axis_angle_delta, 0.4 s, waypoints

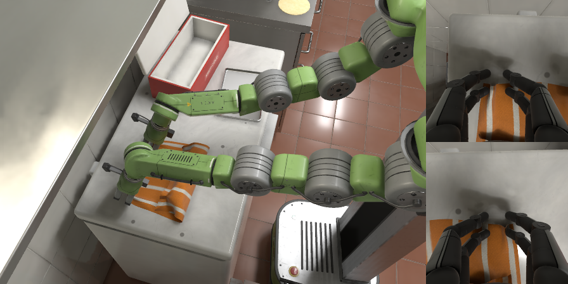R 739 -77 22, 34 -6 -94, -16 -99 0, 28, tips 18 -22 146, 18 22 146, -18 24 147, -18 -21 146. L 779 104 22, 34 -6 -94, -16 -99 0, 20, tips 18 17 147, 18 -19 147, -18 -22 147, -18 24 147. Base. Camera 433 590 1108, 7 -54 -84, -99 -12 -1

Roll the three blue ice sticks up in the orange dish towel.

right position: 0.1 0.4 -0.1; rotation: 0.89 -0.15 -0.42 0.2; gripper: 1.6; thumb: 0.0 0.6 0.0; index: 0.0 -0.6 0.0; middle: 0.0 -0.9 0.0; ring: 0.0 0.8 0.0
left position: -0.1 -0.4 -0.3; rotation: 0.93 0.28 -0.24 0.2; gripper: 0.3; thumb: 0.0 -1.0 0.0; index: 0.0 0.9 0.0; middle: 0.0 0.8 0.0; ring: 0.0 -0.7 0.0
base: 0.0 0.0 0.0
